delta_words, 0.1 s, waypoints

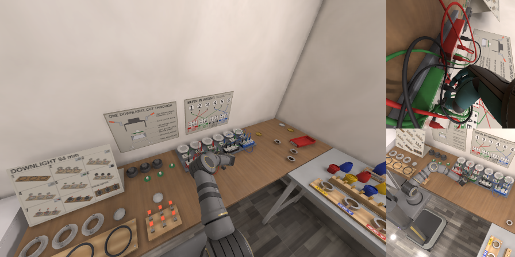R 114 701 691, 1 54 84, -99 -10 8, 7, tips 14 26 91, 15 53 91, 5 38 59. Base. Camera 756, 0 57 82, 100 0 0

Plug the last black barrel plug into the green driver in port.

R left 1 up 9 near 12 tipaway 0 open 7t501495500i499504500m500500502 B500501500
